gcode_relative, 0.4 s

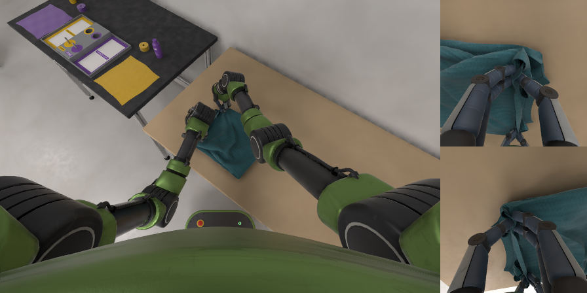R 680 -11 41, -6 -7 -100, -63 -77 9, 0, tips 0 -8 146, 12 6 148, -12 5 147. L 514 94 42, -9 -11 -99, 63 76 -14, 0, tips 0 7 146, 12 -5 147, -12 -5 148. Base. Head 0 66. Camera 94 0 879, 40 0 -91, 0 -100 0

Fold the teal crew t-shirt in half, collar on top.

T1 G91 G1 X-7.2 Y-9.1 Z14.6 A-3.5 B2.7 C-0.2 S0.0
T2 G91 G1 X-5.7 Y-3.2 Z13.5 A-2.6 B2.0 C0.0 S0.0
